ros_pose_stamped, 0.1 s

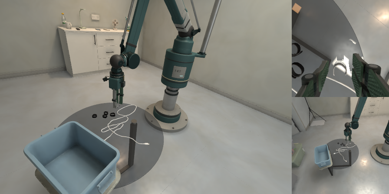R 591 -493 35, 0 0 -100, -98 18 0, 52. Camera 1387 -290 582, -86 0 -51, -6 99 10
pose: {position: {x: 0.5905, y: -0.4930, z: 0.0348}, orientation: {x: -0.642, y: 0.767, z: 0.000, w: 0.002}}
gripper: {position: 0.0522}

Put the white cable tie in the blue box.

pose: {position: {x: 0.5905, y: -0.4930, z: 0.0298}, orientation: {x: -0.642, y: 0.767, z: 0.000, w: 0.001}}
